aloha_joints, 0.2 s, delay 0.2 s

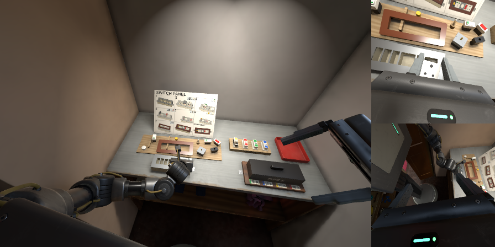R joints 81 57 -42 138 -63 40 -93, 333 -157 531, -18 76 -62, 95 29 8, 110. L joints 27 23 -76 99 49 -72 -145, 538 152 89, 70 10 -71, 13 -99 0, 44. Torso joints 934. Base. Camera 129 23 793, 68 20 -70, 28 -96 0
[0.465, 0.393, -1.323, 1.721, 0.861, -1.259, -2.529, 0.40, 1.416, 0.992, -0.736, 2.403, -1.107, 0.696, -1.630, 1.00, 0.934, 0.000, 0.000, 0.000]

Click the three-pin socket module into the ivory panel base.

[0.469, 0.367, -1.271, 1.683, 0.833, -1.275, -2.506, 0.31, 1.416, 0.993, -0.736, 2.402, -1.107, 0.697, -1.633, 1.00, 0.933, 0.000, 0.000, 0.000]
